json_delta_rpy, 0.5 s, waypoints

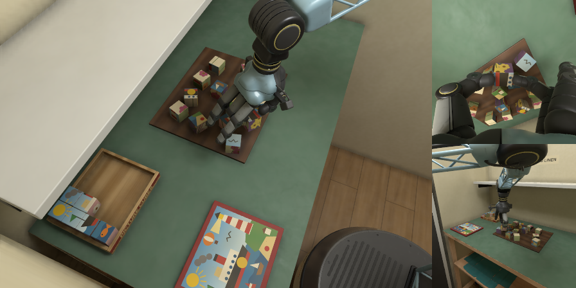R 673 -8 102, 3 4 -100, 46 89 5, 32, tips 0 -29 158, 30 114 166, 0 26 160, -30 110 167. Camera 482 459 738, 29 -45 -84, -83 -56 1

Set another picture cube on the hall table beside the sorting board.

{"arm": {"position": {"x": -33.8, "y": 126.0, "z": -26.4}, "rotation": {"roll": 0.2, "pitch": 0.2, "yaw": 35.2}, "grip": 0.11, "thumb": {"thumb_x": 0.0, "thumb_y": 1.6, "thumb_z": -0.8}, "index": {"index_x": 0.0, "index_y": -0.1, "index_z": 0.1}, "middle": {"middle_x": 0.0, "middle_y": -2.8, "middle_z": -1.0}, "ring": {"ring_x": 0.0, "ring_y": 0.8, "ring_z": -0.4}}}
